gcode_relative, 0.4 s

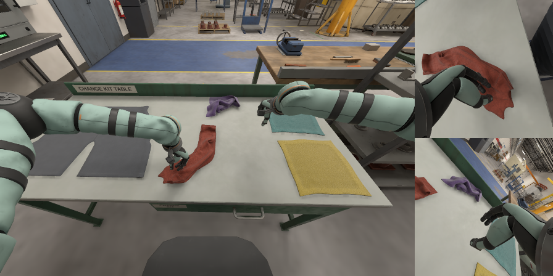R 579 -225 366, 9 0 -100, 100 0 9, 44, tips 12 11 104, 18 68 105, 3 68 105. L 412 127 255, -29 46 -84, -46 71 54, 13, tips 10 -26 103, 20 -52 106, 2 -52 106. Base. Head 0 42. Camera 143 0 749, 65 0 -76, 0 -100 0

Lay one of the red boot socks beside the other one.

T1 G91 G1 X0.0 Y0.3 Z0.1 A0.0 B0.0 C0.0 S43.8
T2 G91 G1 X-8.2 Y11.4 Z3.0 A-10.8 B-7.0 C0.1 S27.7
T2 M100 (thumb) 1.1 5.6 1.1
T2 M100 (index) -1.0 -4.6 -0.5
T2 M100 (middle) 1.3 -5.5 -0.4
